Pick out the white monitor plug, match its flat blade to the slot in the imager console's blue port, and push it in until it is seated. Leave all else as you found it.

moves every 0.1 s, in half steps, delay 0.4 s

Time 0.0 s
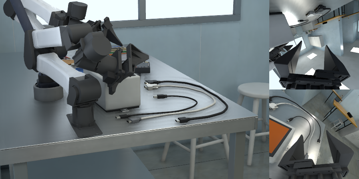C516 R505573572584540537554436446075 L480574658584517448554458573075

hold
R500496504496494502500
R498488511489482507500
R499480521475464510500
R505470529461448513500
R515472540449434510500
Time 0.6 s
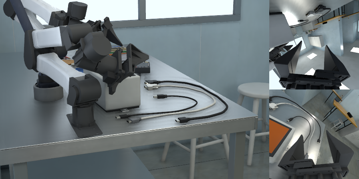C516 R505573572584540537554436446075 L480574658584517448554458573075

R528476549443430504500
R539490562441428496500
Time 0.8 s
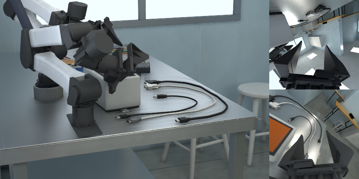C516 R505572573581543540559436451075 L480574658584517448554458573075

R542502579440426486500
R537516599442426480500
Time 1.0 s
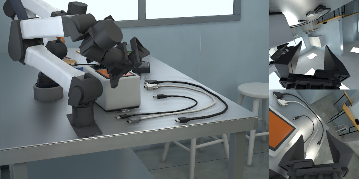C516 R505570576572551548568434469075 L480574658584517448554458573075

R531528615442426475500
R518542625442426475500
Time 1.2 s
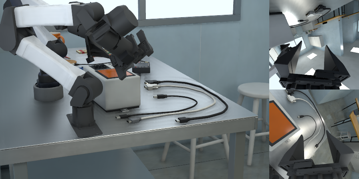C516 R507568580560560552573432494075 L480574658584517448554458573075

R507554627442428475500
R496564623441428477500
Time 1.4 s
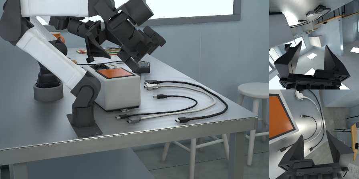C516 R511569587551567554570431521075 L480574658584517448554458573075

R491572615439430480500
R488578608436432485500
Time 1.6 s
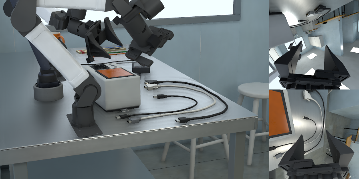C516 R513572597544573552558433546075 L480574658584517448554458573075

R490578602434434489500
R491574596433436493500
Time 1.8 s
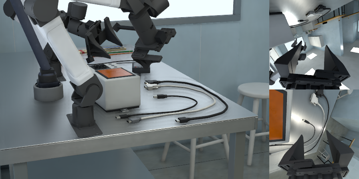C516 R513577607538579547542439568075 L480574658584517448554458573075

R493570590436442497500
R495560575445452501500
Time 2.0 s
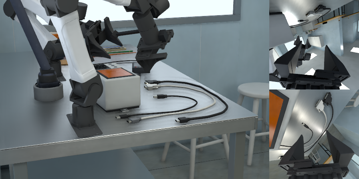C516 R513585619533587537519455587075 L480574658584517448554458573075

R495550556457464501500
R495534535470476502500
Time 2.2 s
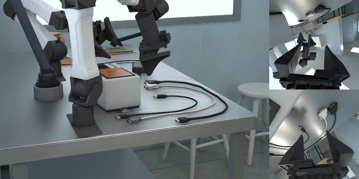C516 R512589625530591529506468594075 L480574658584517448554458573075

R497520519
hold
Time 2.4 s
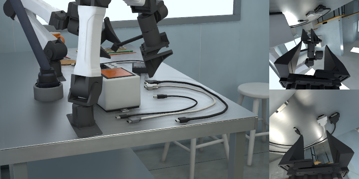C516 R512595633528595517490485598075 L480574658584517448554458573075

hold
R501506503497498501474
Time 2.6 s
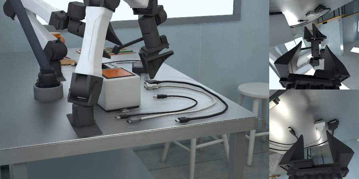C516 R512599638526596508479498598075 L480574658584517448554458573075

R500514507496498510500
R499524513496498521500
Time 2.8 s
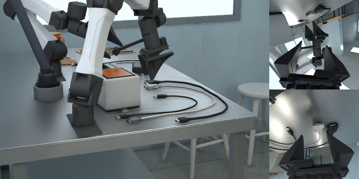C516 R512600639525597506478500597075 L480574658584517448554458573075

R497532519496500533500
R502538520497502538500
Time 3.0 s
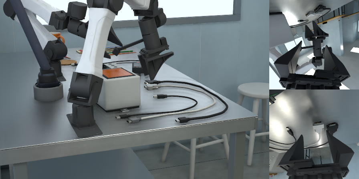C516 R512600639525597505478500597064 L480574658584517448554458573075

R504540517495502535500
R502540511495502530500
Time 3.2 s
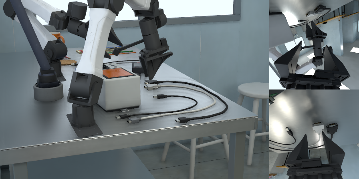C516 R512601639522597505477500597049 L480574658584517448554458573075

R500534507495500523500
R501528503496500517500
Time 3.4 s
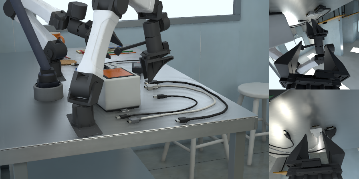C516 R511603641513599504477499597049 L480574658584517448554458573075

R502518501
hold
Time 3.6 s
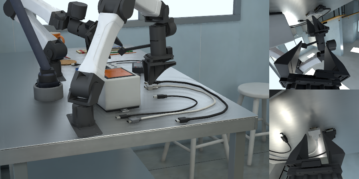C516 R511607643503600503478498598049 L480574658584517448554458573075

hold
R500510496499500502500
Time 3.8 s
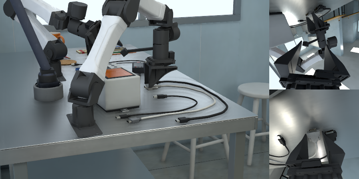C516 R511609643495600502479497598049 L480574658584517448554458573075

R501510491502500501460
R499510490502500501460
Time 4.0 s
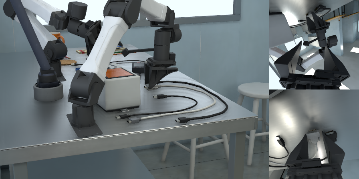C516 R511609643495600502479497598049 L480574658584517448554458573075

R499510490500500500460
R498508492500500500490
R501508491499500502490
R499508490497498501490
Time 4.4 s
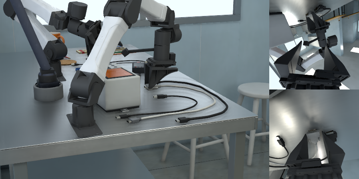C516 R511609643495600502479496598049 L480574658584517448554458573075

hold
R500508493
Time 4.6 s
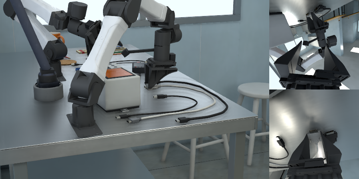C516 R511610643495600504479495598039 L480574658584517448554458573075

R501508491497500501500
hold
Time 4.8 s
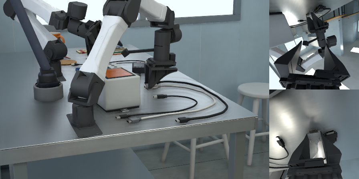C516 R511610643495600504479495598039 L480574658584517448554458573075

hold
R498490485
R498474473
R501456446498496499500
R504444422499492497500
R509446404502486497500
R508456394500484496500
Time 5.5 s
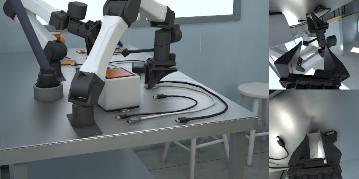C516 R511609642494600503479496598039 L480574658584517448554458573075

R508470387500482496500
R504476386499482494500
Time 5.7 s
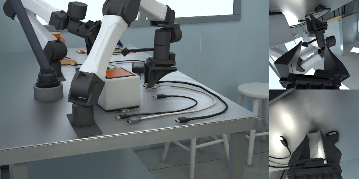C516 R511608640494600502478497598039 L480574658584517448554458573075

R499482393499482497500
R490484404499484497500
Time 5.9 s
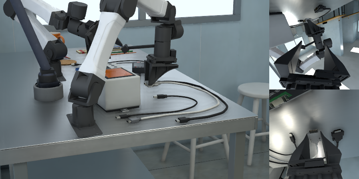C516 R512602630495600503474496596039 L480574658584517448554458573075

R480490423
R468494442
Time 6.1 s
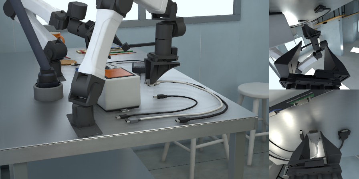C516 R512601623495600502470497595039 L480574658584517448554458573075

R466498460499498497500
R472498473
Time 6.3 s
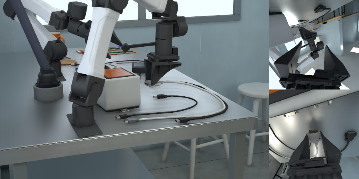C516 R512599614496600502465497594039 L480574658584517448554458573075

R485498483
hold
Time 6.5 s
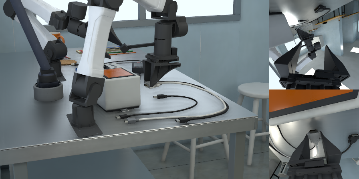C516 R511598607496600501461497592039 L480574658584517448554458573075

hold
hold
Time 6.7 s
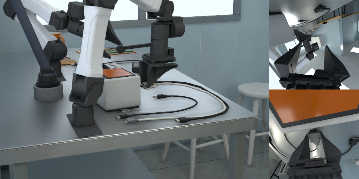C516 R507598604496600501461497592039 L480574658584517448554458573075

hold
R496498495
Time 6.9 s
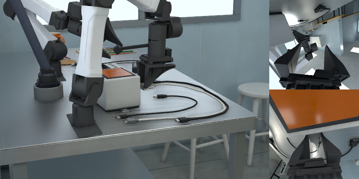C516 R506598603496600502461497592039 L480574658584517448554458573075

R492500495
R489500495
R489500495497500498500
R490500496
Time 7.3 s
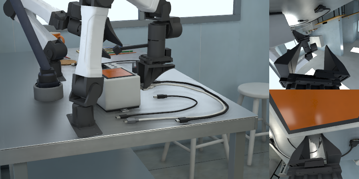C516 R505598602496600501461497592039 L480574658584517448554458573075

hold
R493498496498502499500
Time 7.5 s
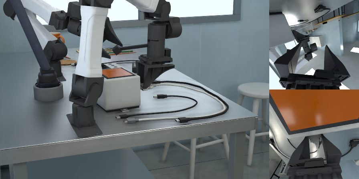C516 R505599602496600502460497592039 L480574658584517448554458573075

hold
hold
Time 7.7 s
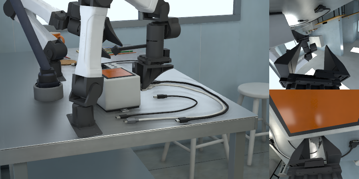C516 R504599602496600501460497592039 L480574658584517448554458573075

R471496482491502514500
R446490466483502527500
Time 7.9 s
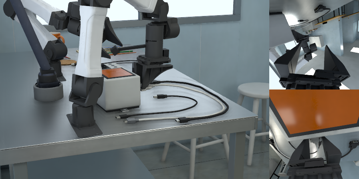C516 R504599602496600501460498592039 L480574658584517448554458573075

R417482445474500541500
R387472424465502551500
R360458407457502565500
